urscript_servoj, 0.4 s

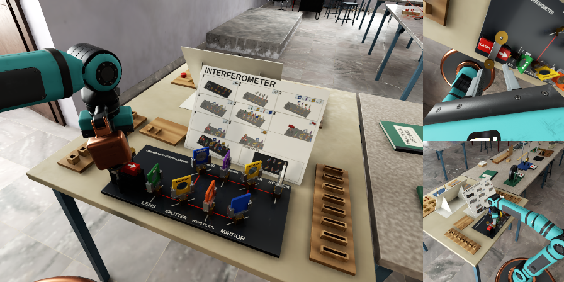R joints -2 -21 118 0 83 128, 443 11 162, 0 0 -100, 81 -59 0, 40. Base. Camera 200 -468 580, 64 47 -61, 61 -79 3
servoj([-0.0270, -0.3613, 2.0617, 0.0032, 1.4412, 2.2258])
rq_move(162)
set_base([0.000, 0.000, 0.0000])

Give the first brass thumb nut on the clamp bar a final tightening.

servoj([0.0010, -0.3425, 2.0451, 0.0019, 1.4372, 1.5538])
set_base([0.000, 0.000, 0.0001])
